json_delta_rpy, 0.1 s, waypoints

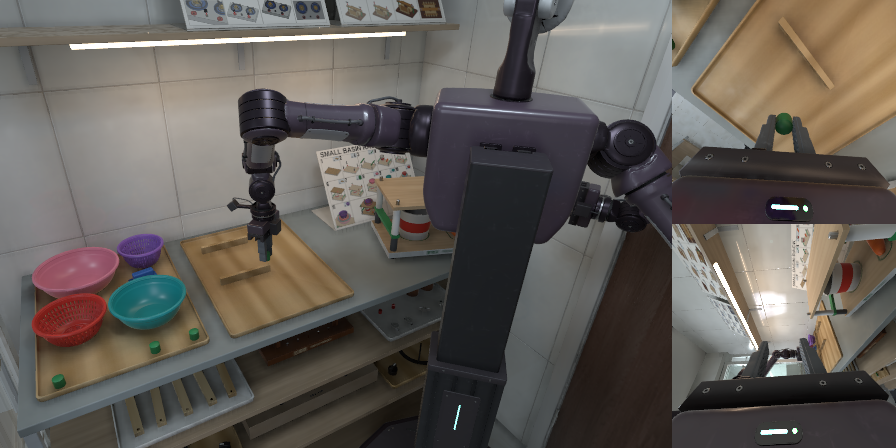R 330 -173 314, 26 97 2, 2 2 -100, 44. L 89 564 134, 0 0 -100, 100 -4 0, 23. Base. Camera -909 110 823, 85 21 -48, 26 -97 2

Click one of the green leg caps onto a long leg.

{"right": {"position": {"x": 0.2, "y": -0.1, "z": 0.1}}, "left": {"position": {"x": 26.3, "y": -14.0, "z": 6.6}, "rotation": {"roll": -0.1, "pitch": 0.0, "yaw": -1.2}, "grip": 0.00}, "base": {"forward": 0.1, "left": -0.2, "turn_left": 0.0}}
